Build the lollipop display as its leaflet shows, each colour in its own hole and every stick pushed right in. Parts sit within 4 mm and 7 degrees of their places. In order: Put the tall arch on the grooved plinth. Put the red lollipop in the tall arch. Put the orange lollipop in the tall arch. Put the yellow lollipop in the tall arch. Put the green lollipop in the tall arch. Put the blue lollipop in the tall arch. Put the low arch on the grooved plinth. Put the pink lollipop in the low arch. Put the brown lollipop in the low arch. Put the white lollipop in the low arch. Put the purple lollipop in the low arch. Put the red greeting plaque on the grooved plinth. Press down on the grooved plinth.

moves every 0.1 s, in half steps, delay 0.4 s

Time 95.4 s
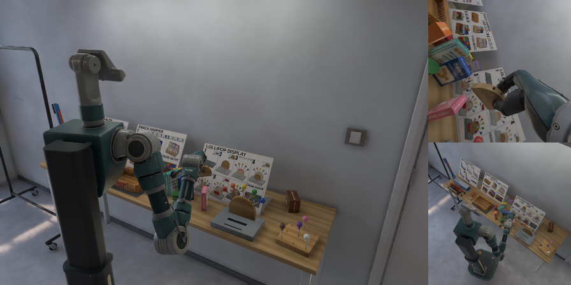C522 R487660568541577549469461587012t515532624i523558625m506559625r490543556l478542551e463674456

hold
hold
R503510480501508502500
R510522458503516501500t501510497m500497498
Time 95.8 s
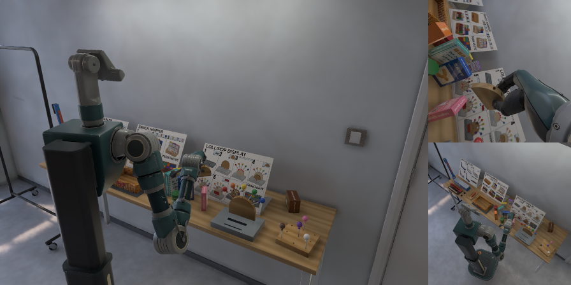C522 R487660568541577549469461587012t515531624i524558625m506559625r490543556l478542551e463674456

R517532436503524503500i499495498e439488429
R522540423504532505500m500497499e445472412
R529546423504534505500t501512497i499494499e460460406
R536546426503530503500t501514496i499493498m499495498e473454416
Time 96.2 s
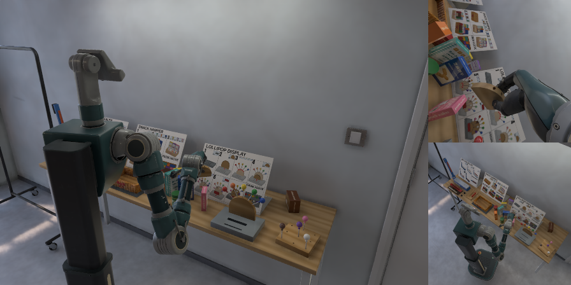C522 R489663564543577547474460588012t515531624i524558625m506559625r490543556l478542551e458674451

R547550433501530504500e479458433
R557554440501532504500t502512497e485468454
R570556452503532503500t502511497i499494498m500496498e482490485
R579554466504534505500t502510497e471518519
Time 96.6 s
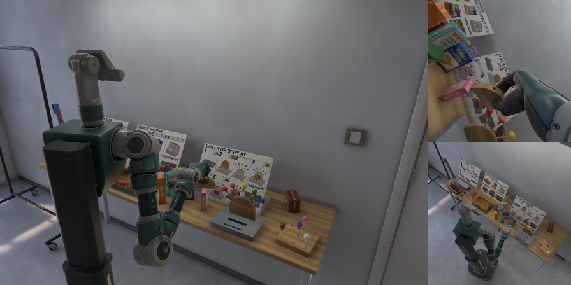C522 R496672547551577539497457590012t515532624i524558626m506559625r490543556l478542551e449666432

R585552481504536505500i499495498m500497499
R584550492501534504500t501510497
R570544499501528504500
R551540500501522502500t501511497
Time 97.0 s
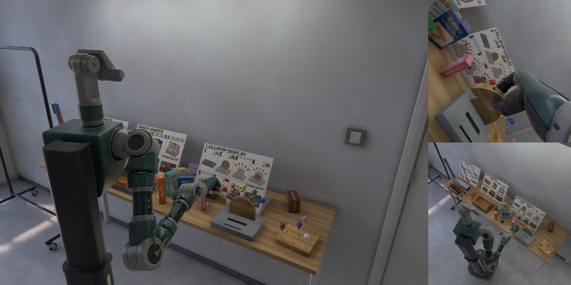C522 R509682537555578529517455588012t515531624i524558626m506559625r490543556l478542551e444664428

R530538501500512500500t502512496i499494498m500496498
R515534501
R504520500
Rt502513496i499493498m500495498
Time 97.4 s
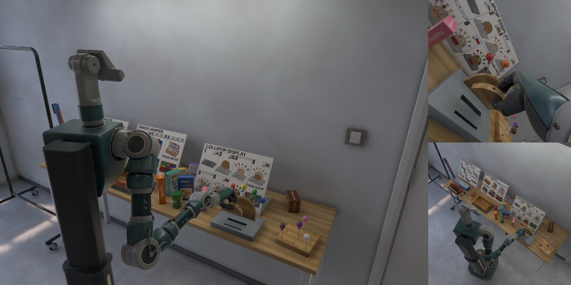C522 R527694534558579517539454580012t515532624i524558625m506559625r490543556l478542551e440672441

Rt502515496i498492498m500494498
Rt502516495
Ri498492497
Rt502513496m499495498
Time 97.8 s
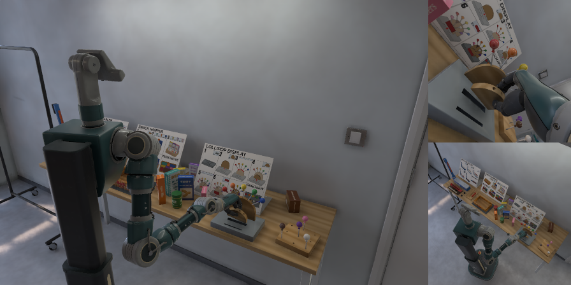C522 R529699534559579516540454579012t515532624i524558625m507559625r490543556l478542551e440673443

R501500502499502503500t502511497i499494498m499496498
R502500506495506508500
R504500509493508511500
R504500509493508511500t501511497e521506516
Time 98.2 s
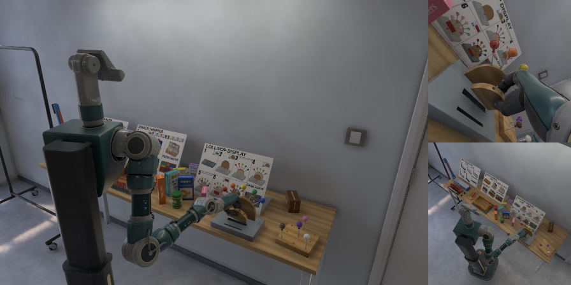C522 R529699534559579516540454579011t515532624i523558626m507559625r490543556l478542551e440673443

R500502506495506508500e525500503
R499506503
R498508501e512496493
R497508499e515494488
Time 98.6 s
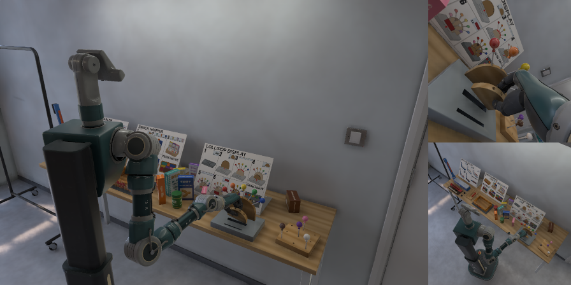C522 R530699535554584510547461579012t515532624i523558626m506559625r490543556l478542551e442674447

R497506497e514494486
R495504493e510492486
R495500493496498501500e518490485
R497500499493498505500e536490487
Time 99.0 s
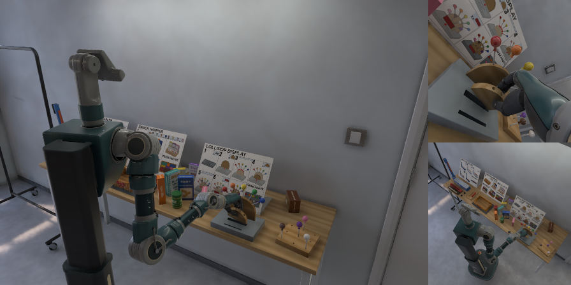C522 R530701535552585508549462579012t515532624i523558626m506559625r490543556l478542551e445674446

R504504505486496509500
R510506509480492514500
R511504511479492512500
R506504511484494502500
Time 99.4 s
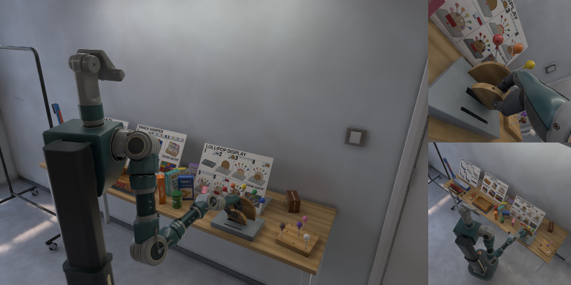C522 R530702534551585507549464580012t515532624i523558626m506559625r490543556l478542551e449672443

R497504510489496493500
R492506507493498486500
R489510504495500481500
R489514504498502477500e463512510
